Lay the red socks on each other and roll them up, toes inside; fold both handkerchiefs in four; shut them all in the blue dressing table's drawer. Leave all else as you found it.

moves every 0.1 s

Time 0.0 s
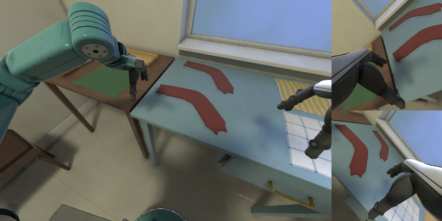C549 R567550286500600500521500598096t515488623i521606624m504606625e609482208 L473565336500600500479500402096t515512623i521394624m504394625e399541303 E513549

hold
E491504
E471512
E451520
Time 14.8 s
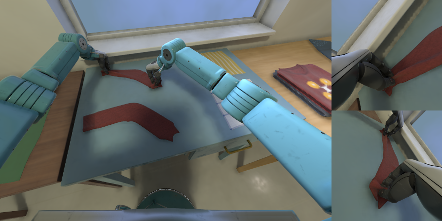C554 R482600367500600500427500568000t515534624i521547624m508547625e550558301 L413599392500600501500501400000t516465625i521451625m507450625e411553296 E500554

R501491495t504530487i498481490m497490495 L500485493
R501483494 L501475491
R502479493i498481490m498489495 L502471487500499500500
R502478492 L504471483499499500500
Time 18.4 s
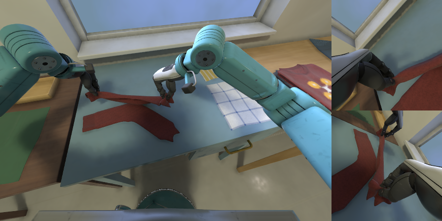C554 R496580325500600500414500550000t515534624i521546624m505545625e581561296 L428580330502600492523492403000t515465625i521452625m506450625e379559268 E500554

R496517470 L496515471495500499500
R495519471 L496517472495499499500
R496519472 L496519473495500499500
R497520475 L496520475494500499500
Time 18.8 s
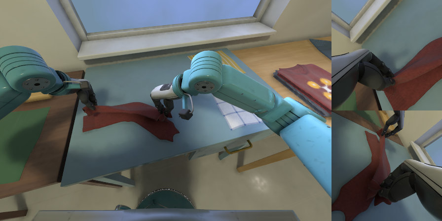C554 R494588312500600500414500550000t515534624i521546624m505545625e582567293 L427587318503599486523485404000t515465625i521452625m506450625e374559260 E500554

R497522479 L496521478495500499500
R498522486 L497521484
R499520492 L498519490501500500500
R500513496 L500511496
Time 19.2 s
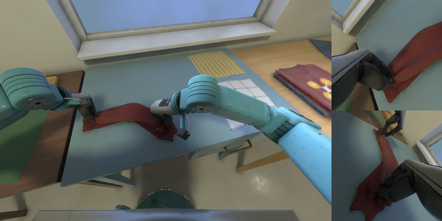C554 R493597306500600500414500550000t515534624i521546624m505545625e583573290 L425596311504598482523482404000t515465625i521452625m506450625e371559253 E500554

R500505499 L500504499
L500501500
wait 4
L499500500
hold
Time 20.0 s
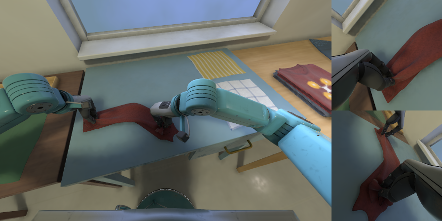C554 R493598306500600500414500550000t515534624i521546624m505545625e583574289 L425597311504598483523482404000t515465625i521452625m506450625e371559252 E500554

L499500500
hold
hold
R501501499t503528488i497484492m500494495 Lt503470487i498516492m498509495
R502501498t502511496i500502500m499509500 Lt501485494i499502498m498498498
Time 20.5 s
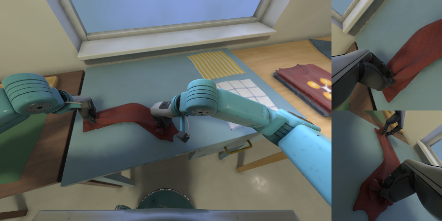C554 R493598305500600500414500550000t515534624i522547624m505546625e583574289 L425597311504598483523482404000t515465625i521451625m504450625e371559252 E500554

R503501498t500491500i500524503m499522501 Lt500503499i500486501m498485501
R503501498t500482501i500525501m499525501 Lt500510500i501482501m500486501
R503500498t501477501i499527499m500518500 Lt500514501i500481500m500484500
R503500498t500483500i499514498m500513499 L500499500t500510501i500489500m500492500
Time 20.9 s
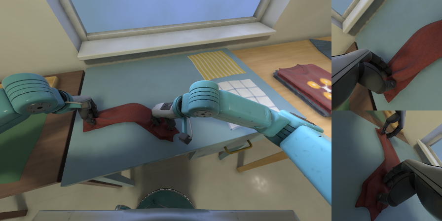C554 R495598305500600500414500550039t515519624i521574625m504571625e584574288 L425597311504598483523482404025t515474624i521433626m504434625e371559252 E500554

R503501498t500493500m500507500 Lt500503500i500496500
R503501498t500500501i500501500 Li500501500
R503501498t500503500e504497501 Li500501500
R503501498t500503500e504497501
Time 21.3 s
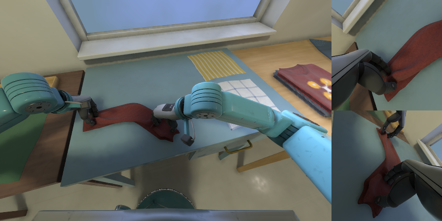C554 R496598304500600500414500550045t515516624i521577625m504576625e586573288 L425596310504598483523482404028t515475624i521432626m504431626e371558252 E500554

R503501498e503499499
R503500498i500499500
R503501498
R503501498 L500500500
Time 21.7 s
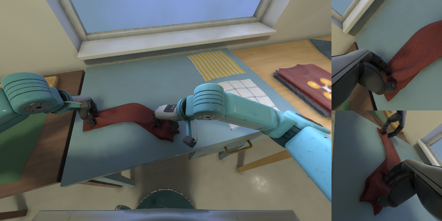C554 R497599303500600500414500550044t515517624i521577625m504577625e587573287 L425596310504598483523482404028t515475624i521432626m504431626e371558252 E500554

hold
hold
hold
R500496500t500499500i500501500m500501500 L501490504t500506500i500494500m500494500
R500492500 L504481509500501500500t500510500i500490500m500490500
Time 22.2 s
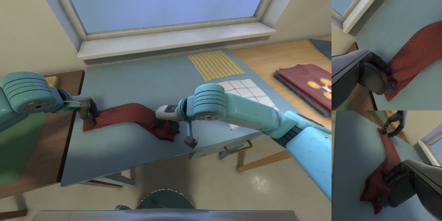C554 R498598303500600500414500550044t515517624i521576625m504577625e588573287 L425595311504598483523482404030t515476624i521430626m504430626e371558253 E500554

R500488500 L510476512501505500500
R500486500 L516478512502510499500
R500484500 L520484511503514499500
R500484500 L522491509503517499500
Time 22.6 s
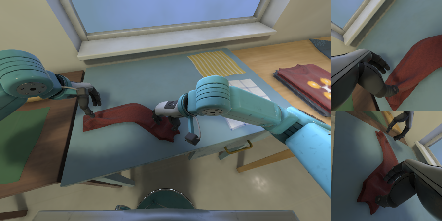C554 R497592303500600500414500550046t515517624i521577625m504578625e587570289 L431586316503599485511485402048t515484624i521422626m504422626e375559260 E500554

R502483501 L523496507503519499500
R506483502500501500500 L523497506503519499500
R511486504500502500500 L523497506504519499500
R515489506500504500500 L523496507504518499500
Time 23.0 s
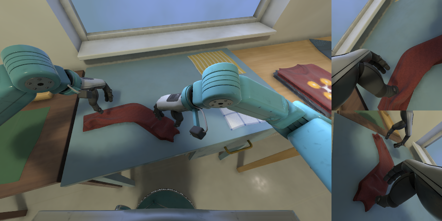C554 R500586303500600500414500551046t515517624i521577625m504578625e587567291 L440585319500599489484489402048t515485624i521422626m504421626e378561265 E500554

R519493507500505500500 L523496507503518499500e507500510
R521495507500505500500 L522497507503519499500e507500510
R522497508500505499500 L522497506503519498500
R522497508500505499500 L522497506503519498500
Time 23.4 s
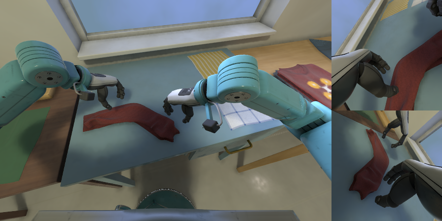C554 R508583307500600500418500557046t515517624i521577625m504578625e594565288 L450583322499600494458494410048t515485624i521422626m504421626e381562269 E500554

R522497508500505500500 L522496506503518499500
R522497508500505500500 L522497505503518499500
R522497508500505500500 L521498502503519498500
R522497508500505500500 L519499500502519497500
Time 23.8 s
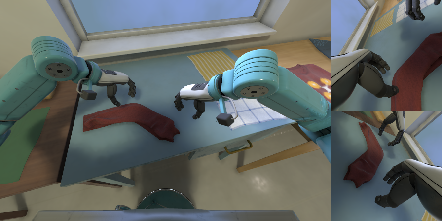C554 R517582310500600500423500563046t515517624i521577625m504578625e602563284 L459582324500600498435498424048t515485624i521422626m504421626e386563274 E500554

R522497508500506500500 L518500497502519497500
R523497508500506500500 L517501495501519497500
R522497508500505500500 L515501493501518497500
R522497508500505500500 L515501491501518497500
